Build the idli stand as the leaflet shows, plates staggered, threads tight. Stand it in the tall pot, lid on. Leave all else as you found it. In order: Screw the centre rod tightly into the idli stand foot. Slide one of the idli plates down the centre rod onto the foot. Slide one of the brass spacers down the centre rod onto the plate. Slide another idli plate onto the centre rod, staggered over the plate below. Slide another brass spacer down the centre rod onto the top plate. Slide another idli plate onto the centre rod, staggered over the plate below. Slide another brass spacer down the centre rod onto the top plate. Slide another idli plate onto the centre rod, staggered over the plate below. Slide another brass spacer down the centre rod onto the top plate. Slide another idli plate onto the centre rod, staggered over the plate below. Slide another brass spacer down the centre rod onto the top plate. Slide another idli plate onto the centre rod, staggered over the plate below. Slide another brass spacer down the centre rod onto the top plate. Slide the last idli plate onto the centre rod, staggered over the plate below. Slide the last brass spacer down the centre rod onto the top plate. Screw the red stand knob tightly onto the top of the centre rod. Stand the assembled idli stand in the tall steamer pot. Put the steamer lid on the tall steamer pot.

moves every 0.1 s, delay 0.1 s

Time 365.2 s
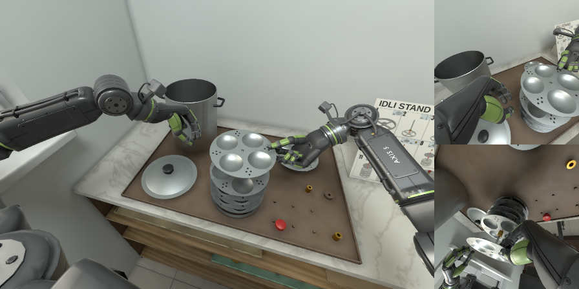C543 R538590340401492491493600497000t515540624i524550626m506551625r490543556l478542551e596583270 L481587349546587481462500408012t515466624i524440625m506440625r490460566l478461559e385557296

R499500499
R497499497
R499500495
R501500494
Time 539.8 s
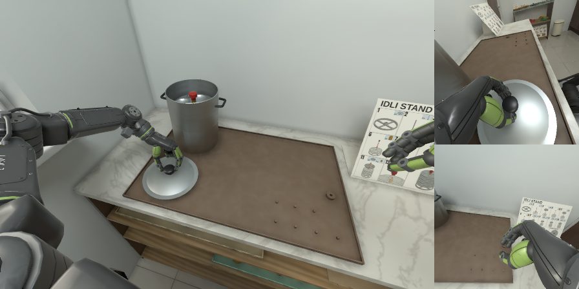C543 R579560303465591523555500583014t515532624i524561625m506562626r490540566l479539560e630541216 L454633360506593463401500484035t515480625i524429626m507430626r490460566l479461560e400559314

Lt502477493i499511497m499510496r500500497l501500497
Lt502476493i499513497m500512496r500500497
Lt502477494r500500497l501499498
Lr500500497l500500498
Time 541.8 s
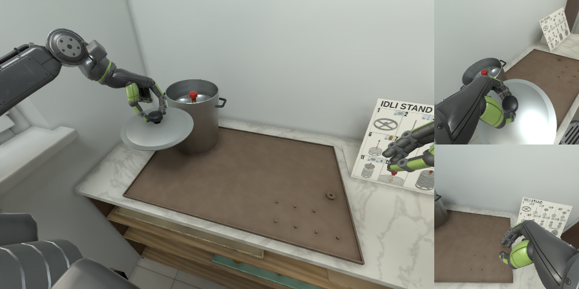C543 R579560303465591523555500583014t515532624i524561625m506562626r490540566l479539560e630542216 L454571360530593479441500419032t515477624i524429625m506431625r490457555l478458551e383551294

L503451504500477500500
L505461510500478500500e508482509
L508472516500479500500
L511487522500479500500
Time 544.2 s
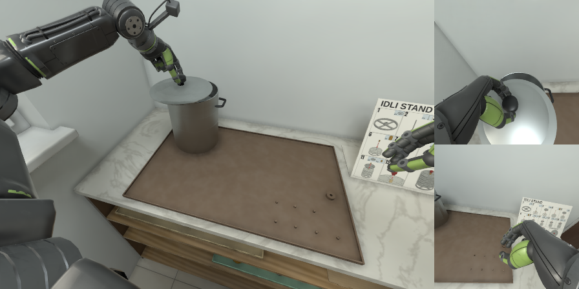C543 R579560303465591523555500583014t515532624i524561625m506562626r490540566l479539560e630541216 L468562398537593505516499401032t515477624i524429625m506431625r490457555l478458551e402535312

L511500530
L509503524
L506505517
L504506510
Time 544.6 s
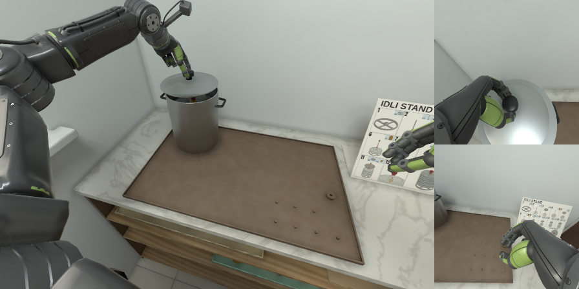C543 R579560303465591523555500583014t515532624i524561625m506562626r490540566l479539560e630541216 L472564411537593506516500401032t515477624i524429625m506431625r490457555l478458551e414533320

L502507504
L500507500
L500505500
L500502500
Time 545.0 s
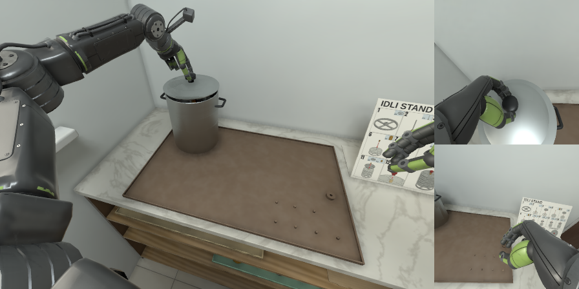C543 R579560303465591523555500583014t515532624i524561625m506562626r490540566l479539560e630541216 L473568413537593506516500401032t515477624i524429625m506431625r490457555l478458551e416535322

L499500499
L498499497
L499499496t504477493i497514496
L500499496
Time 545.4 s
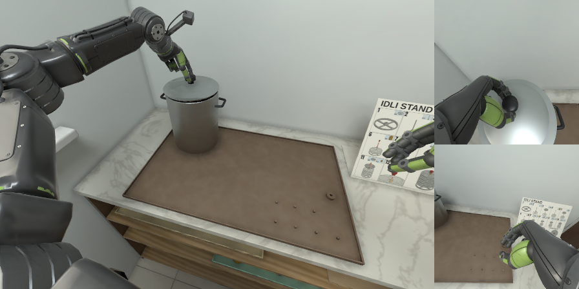C543 R579560303465591523555500583014t515532624i524561625m506562626r490540566l479539560e630541216 L472569413537593506516500401032t515477624i524429625m506431625r490457555l478458551e416536322

L502499497
L503499498
L502499500
L501499501
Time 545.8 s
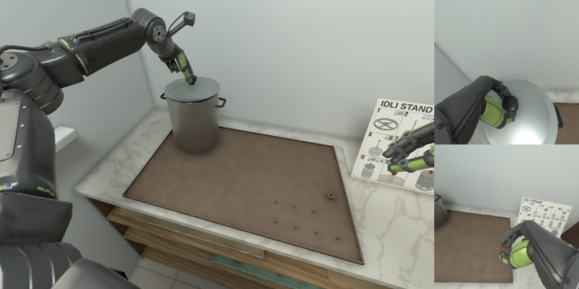C543 R579560303465591523555500583014t515532624i524561625m506562626r490540566l479539560e630541216 L473570413537593506516500401032t516477624i523429625m506431625r490457555l478458551e416536322

L499499500
L498500498
L498500497t501477494i499513497
hold
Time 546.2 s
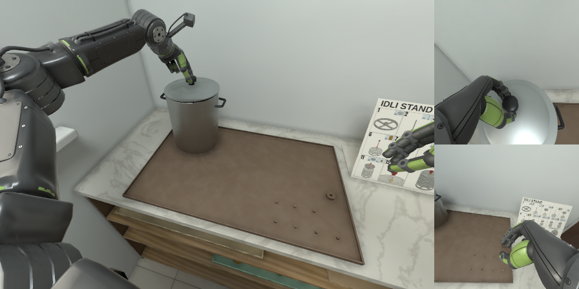C543 R579560303465591523555500583014t515532624i524561625m506562626r490540566l479539560e630541216 L473570413537593506516500401032t516477624i523429625m506431625r490457556l478458551e416536322

hold
hold
L500498499
L498498499
L498498499
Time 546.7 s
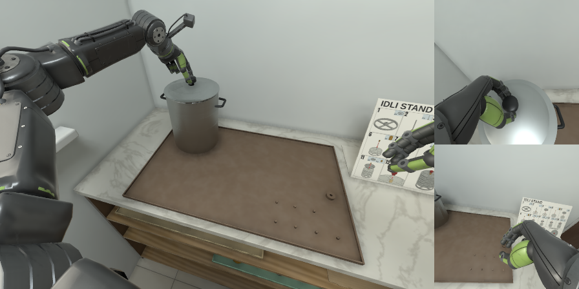C543 R579560303465591523555500583014t515532624i524561625m506562626r490540566l479539560e630541216 L472571413537593506516500401032t515477624i523429625m506431625r490457555l478458551e416536322

L498499499
L499500499
L500500498
hold
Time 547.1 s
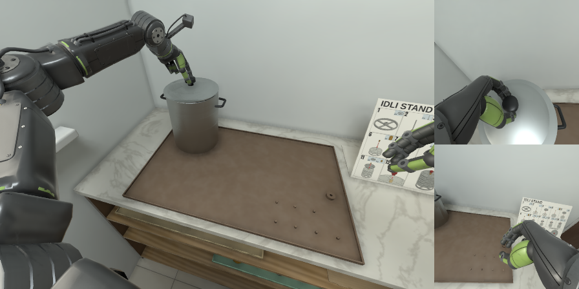C543 R579560303465591523555500583014t515532624i524561625m506562626r490540566l479539560e630541216 L472571413537593506516500401032t515477624i523429625m506431625r490457556l478458551e415537322

hold
Lt501476494
hold
L500498499
hold
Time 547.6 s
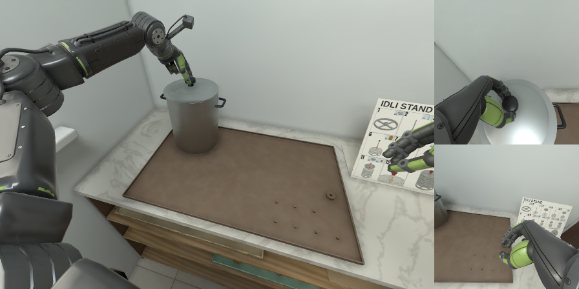C543 R579560303465591523555500583014t515532624i524561625m506562626r490540566l479539560e630541216 L472571413537593506516500401032t515477625i523429625m506431625r490457555l478458551e415537322

L500499498t501482496i499510498m500508498
Lt500494499i500503499m500503499
Lt500501500i500499500m500499500
Lt500503500i500497500m500497500
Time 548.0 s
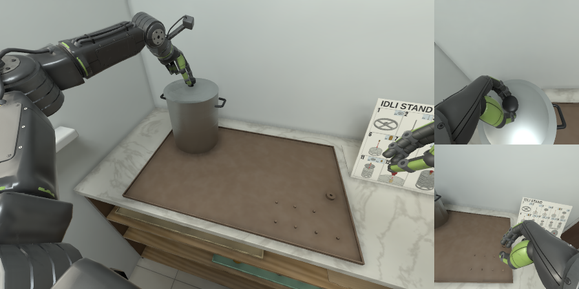C543 R579560303465591523555500583014t515532624i524561625m506562626r490540566l479539560e630541216 L472572413537593506516500401034t515478625i524429625m506431626r490457555l478458551e415537322

Lt500504500i499495500m500495500
Lt501510500i500490500m500489500r500502504l500500503
Lt500507500i500494500m500491500r500501503l500501503
Lm500495500r500502506l501502506
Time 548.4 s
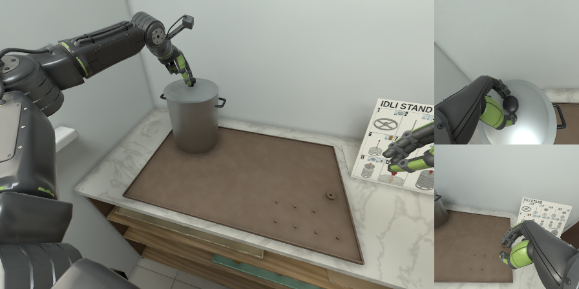C543 R579560303465591523555500583014t515532624i524561625m506562626r490540566l479539560e630541216 L472571413537593506516500401050t515486625i524420625m506422626r490458558l478459553e415537322

Lt500500499r500501504l500501503
Ll500500503
Lr500500502l500500502
Lr500500502
Lr500500502
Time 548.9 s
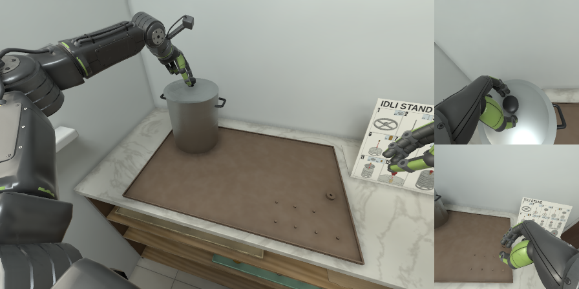C543 R579560303465591523555500583014t515532624i524561625m506562626r490540566l479539560e630541216 L472571413537593506516500401052t515487624i524420625m506419626r490459563l478460558e415537322

Lr500500502l501500501
Lr500500502
Ll500501501
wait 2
L500489499
L500480498l501500500e505491500
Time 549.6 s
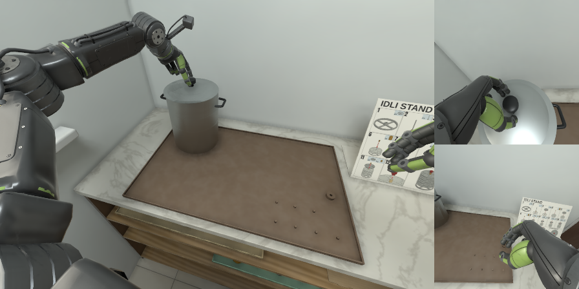C543 R579560303465591523555500583014t515532624i524561625m506562626r490540566l479539560e630541216 L472571413537593506516500401052t515487624i524420625m506419626r490459566l478461560e415537322

L500475492e501487496
L498475483
L495482467
L493488454
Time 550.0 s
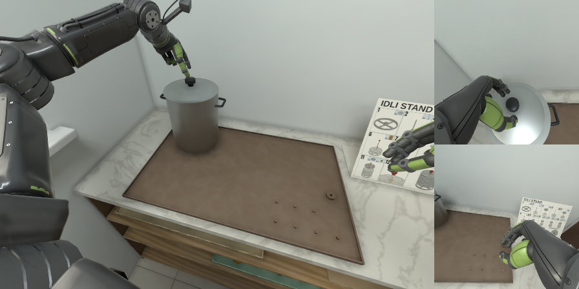C543 R579560303465591523555500583014t515532624i524561625m506562626r490540566l479539560e630541216 L471561408537593506516500401052t515487624i524420625m506419626r490459566l479461560e414532320

L491492447
L491493446
L493494453
L496495463e484504486
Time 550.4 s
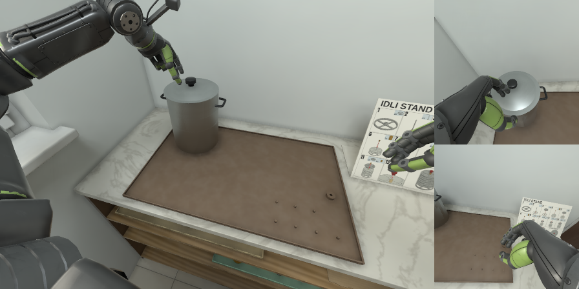C543 R579560303465591523555500583014t515532624i524561625m506562626r490540566l479539560e630541216 L468558387537592507517501401052t515487624i524420625m506419626r490459566l479461560e400534311

L498496474e490500490
L498497482
L499498490
hold
